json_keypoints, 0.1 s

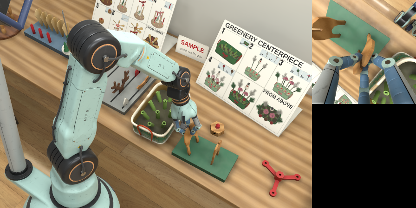R 326 -204 108, -1 -29 -96, -2 96 -28, 1, tips 0 -12 146, 5 4 145, -6 4 145. Base. Camera -354 -501 1161, 53 34 -78, 55 -84 0
{"arm": {"points": [327.0, -170.1, 222.8, 326.1, -214.4, 110.7, 325.7, -194.2, 104.7], "thumb": [0.0, -12.2, 146.0], "index": [5.0, 4.2, 144.6], "middle": [-5.6, 4.1, 145.3]}, "base": [0.0, 0.0, 0.000]}

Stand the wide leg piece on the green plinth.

{"arm": {"points": [327.2, -181.5, 225.3, 325.9, -224.0, 112.1, 325.4, -194.5, 105.1], "thumb": [0.0, 6.3, 135.3], "index": [-14.2, -8.7, 129.7], "middle": [14.4, -9.0, 130.2]}}
